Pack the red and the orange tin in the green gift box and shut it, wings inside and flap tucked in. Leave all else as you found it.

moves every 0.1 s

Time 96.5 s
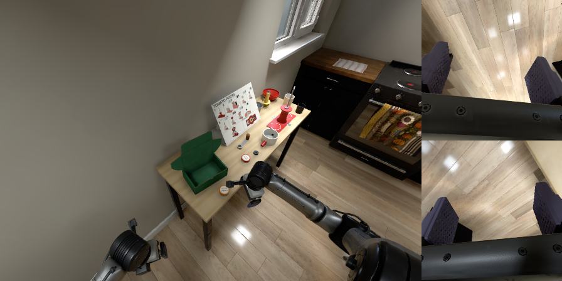C546 R541679338489599506476491597094e610645285 L447677278503600506594495532094e411627201

hold
L510500505503503500500
L526501513508507500495
L541502519511511500500
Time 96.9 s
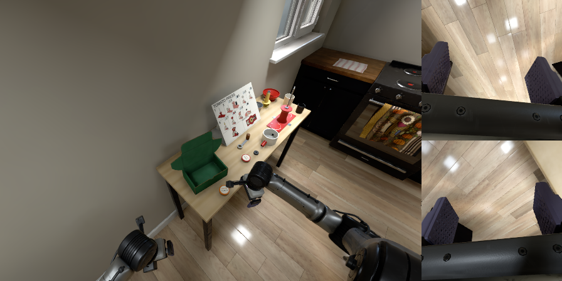C546 R541679338489599506476491597094e610645285 L455677281504599513597493525094e413628203

L548502522513513500486
L549502524514514500500
L549502524514514500486
L546502522513513500500
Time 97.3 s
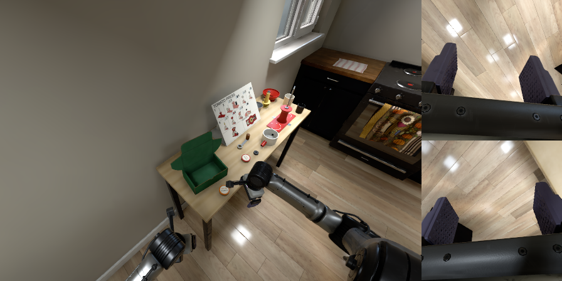C546 R541679338489599506476491597094e610645285 L477678292508595532600490503077e422632211

L540501519512511500500
L527500513508507499500
L511500505504503499500
L501500500501501500500
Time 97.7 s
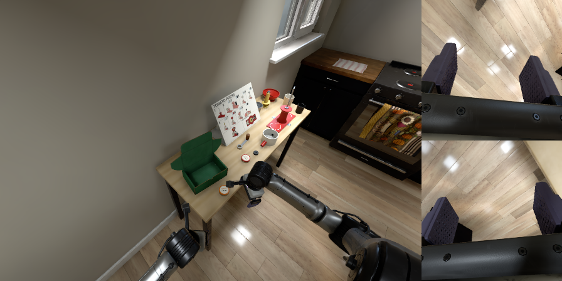C546 R541679338489599506476491597094e610645285 L486678296512591540599490493077e428634215

hold
L500500500
B503500497
B509500490
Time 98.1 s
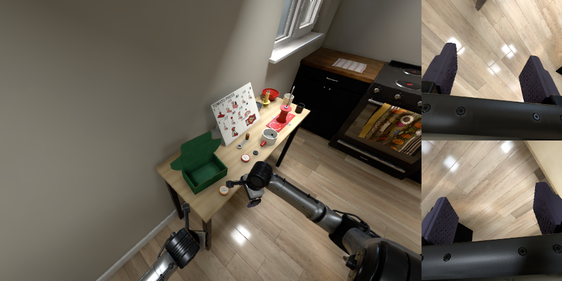C546 R541679337489599506476491597094e610645285 L486678296512591540599490493077e428634214

B518500479
B528500468
B538501458
B545503451
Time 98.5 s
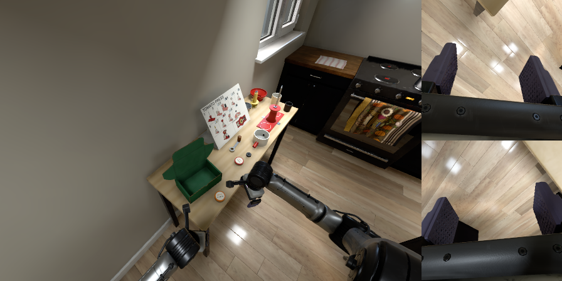C546 R541679338489599506476491597094e610645285 L486678296512591540599490493077e429634212

B552505444
B558508437
B562512432
B564515430
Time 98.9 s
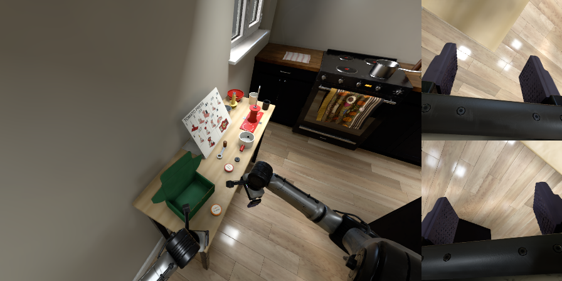C546 R541679338489599506476491597094e611645286 L486678296512591540599490493077e431634211

B565518428
B564522428
B561526429
B556527433
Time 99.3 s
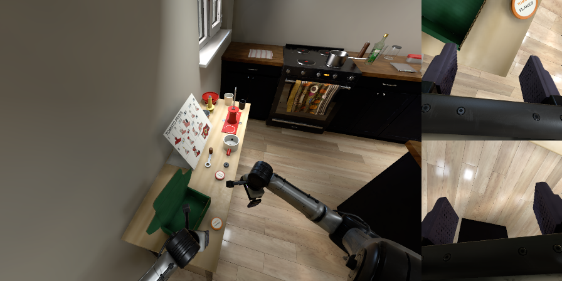C546 R541679338489599506476491597094e611645286 L486678296512591540599490493077e431634212

B550527438
B543527445
B536525452
B528521460
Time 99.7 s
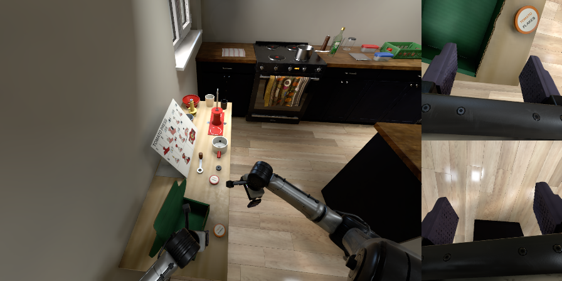C546 R540679338489599506476491597094e611645286 L486678296512591540599490493077e430634213

B521516470
B514511480
B506506490
hold
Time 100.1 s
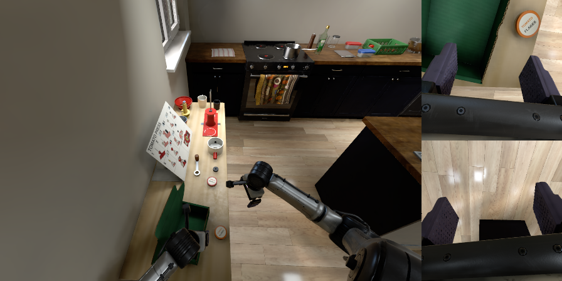C546 R540679338489599506476491597094e610645285 L486678296512591540599490493077e428634215

hold
hold
hold
hold
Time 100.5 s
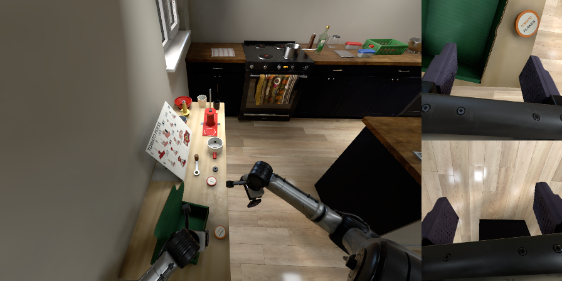C546 R541679338489599506476491597094e610645285 L486678296512591540599490493077e428634215

hold
hold
L514508503505505500500
L529517507511510500500
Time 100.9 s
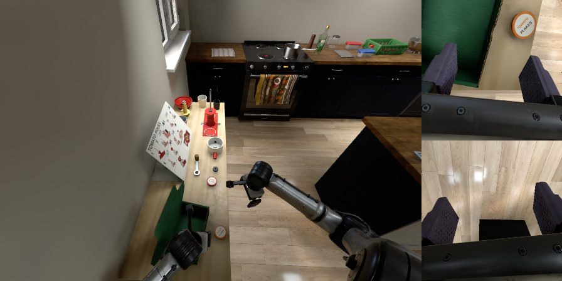C546 R540679338489599506476491597094e610645285 L490681297514589544599491487077e429635215

L540521510513513500500
L543521513514513500500
L541524515515513500500
L536527515514513500500
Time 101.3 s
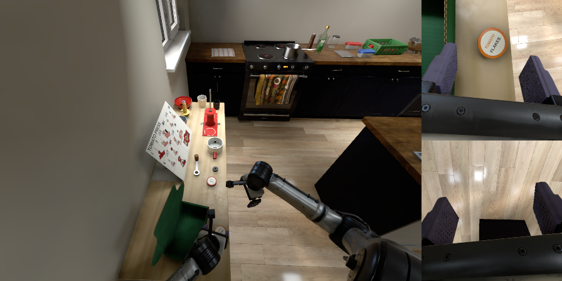C546 R541679338489599506476491597094e610645285 L508691303524578558594496467077e439641217

L522529515512512500500
L507527515510510500500
L499517510506505500500
hold
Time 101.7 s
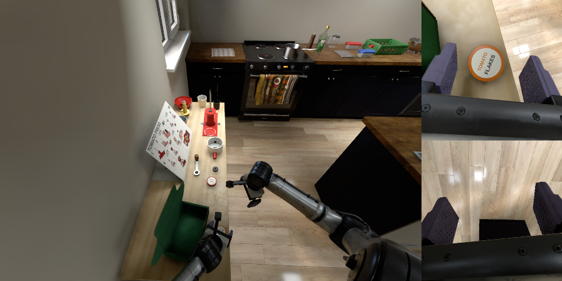C546 R541679338489599506476491597094e610645285 L511700308531571564590500456077e446643219

hold
hold
L500511504e509503501
L502522508e517504504
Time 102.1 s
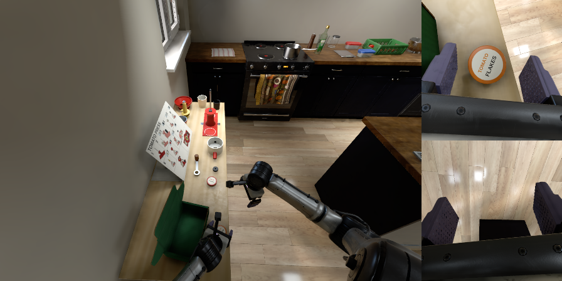C546 R541679338489599506476491597094e610645285 L512703309531571564590500456077e448644219

L503524508e517504505
L502518505500500500484e513503504
L500514502e509502502
L499509500e506501501
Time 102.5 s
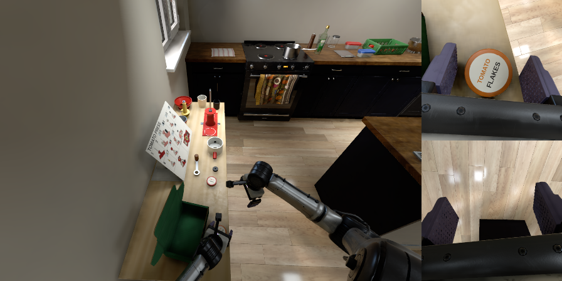C546 R541679338489599506476491597094e610645285 L512711311531571563590500456077e454645221

L499505500e502501500
Le501500500
hold
L500499500500500500487
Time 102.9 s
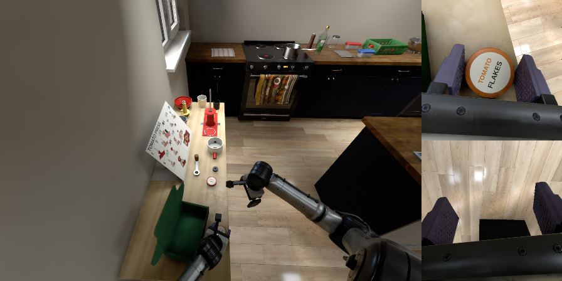C546 R541679338489599506476491597094e610645285 L512712311531571564590500456057e455645221

hold
hold
hold
L500500501500500500492
hold
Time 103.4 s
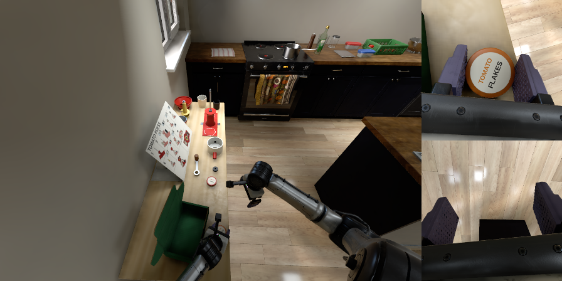C546 R541679338489599506476491597094e610645285 L512712311531571563590500456056e455645221

hold
hold
L499486500500498500500
L498471500500496500500
L494460501501493500500
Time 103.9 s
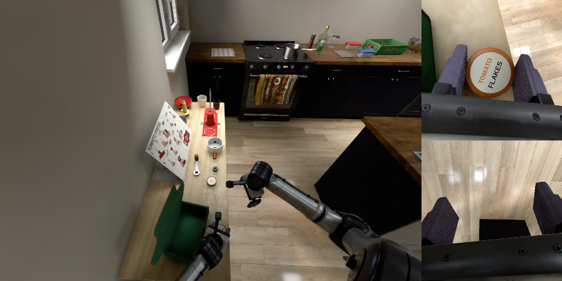C546 R541679338489599506476491597094e610645285 L512706311529571564591500459056e452644220

L489456503501489499500e487502491
L480461508501487499500e490501493
L470469513501486500500
L461480517500486500500
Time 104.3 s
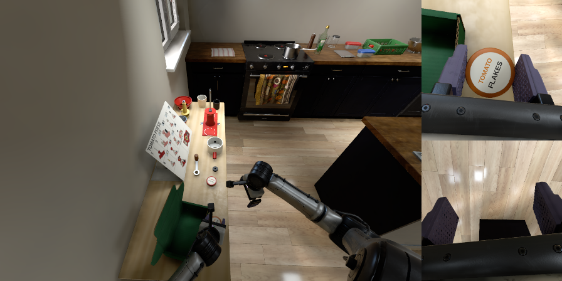C546 R541679338489599506476491597094e610645285 L503689314517570570597500476056e446644218

L457489519500488500500
L455496519500490500500
L456501517499492500500
L463508514499495501500
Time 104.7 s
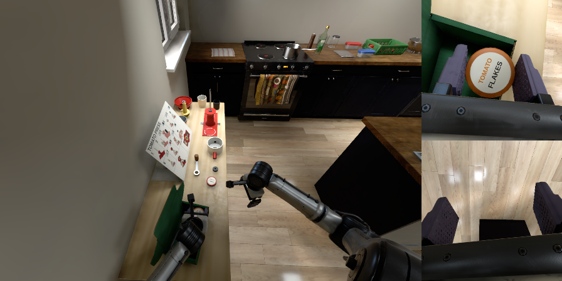C546 R541679338489599506476491597094e610645285 L484686322506570571600499492056e441640219

L473512511500497501500
L486508505
L496502501
hold
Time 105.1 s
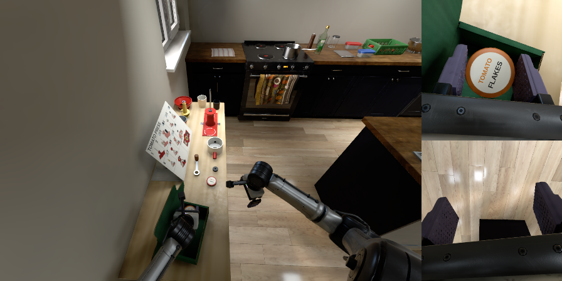C546 R541679338489599506476491597094e610645285 L477689325504570571600500494056e440639220

hold
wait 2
L500513500e508506499
L500526500
L501529499
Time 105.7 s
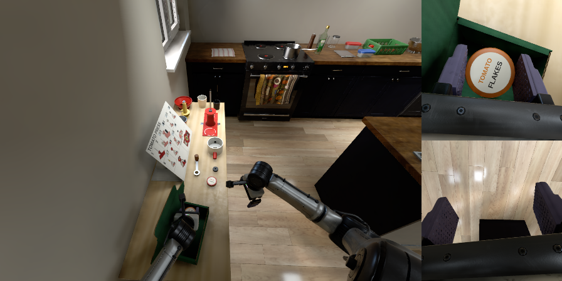C546 R541679338489599506476491597094e610645285 L477695325504571571600500494056e443641220

L501526500
L500523500
L500521500
L500517500
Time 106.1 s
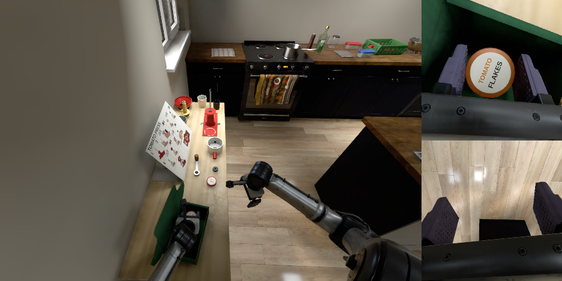C546 R541679338489599506476491597094e610645285 L477706325504570571600500494056e449643221

L500514500
L499511499
L500507499499500500512
L500503500
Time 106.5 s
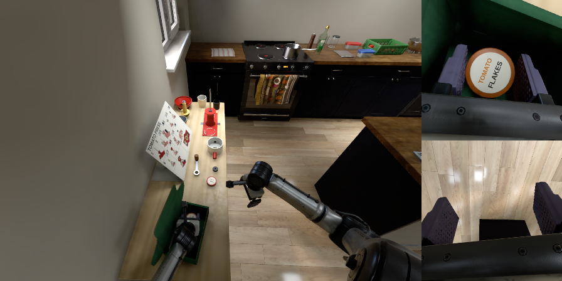C546 R541679338489599506476491597094e610645285 L477711325504571570600500494056e452643222

hold
hold
hold
hold
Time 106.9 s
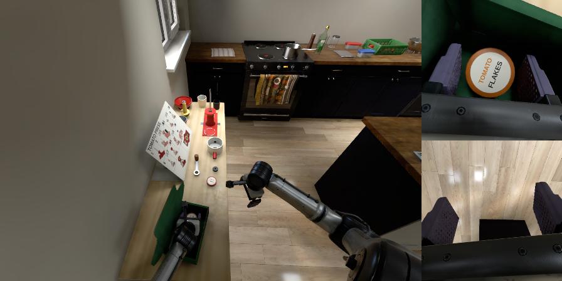C546 R541679338489599506476491597094e610645285 L477711325504571570600500494068e452643222

hold
hold
R486507512499503506500 L500482500
R472515525498507512500 L502463499
R462518532497509516500 L505453494e477498489
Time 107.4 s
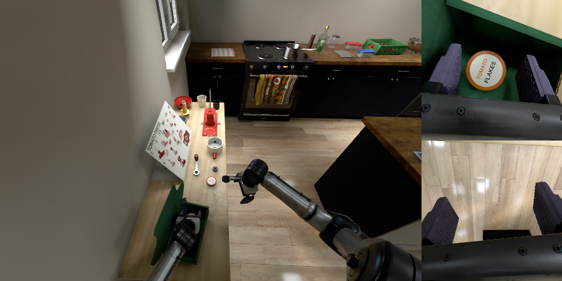C546 R533683345478597505483491598094e604648286 L477700324504571570600500494068e447642221

R460520534497510517491 L511453486
R461521535497510517500 L518461474
R460520536497510518484 L519468464
R459519537497511518500 L519477457
